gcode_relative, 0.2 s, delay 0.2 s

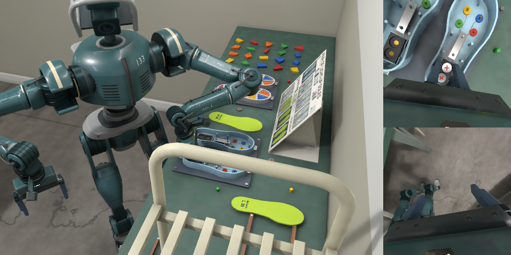R 307 -383 972, -1 0 -100, -2 -100 0, 110. L 316 170 879, 22 30 -93, 82 -58 0, 31. Base. Camera 1137 -343 1850, -66 39 -65, 53 85 -2

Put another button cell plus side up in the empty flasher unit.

T2 G91 G1 X0.0 Y-1.0 Z29.6
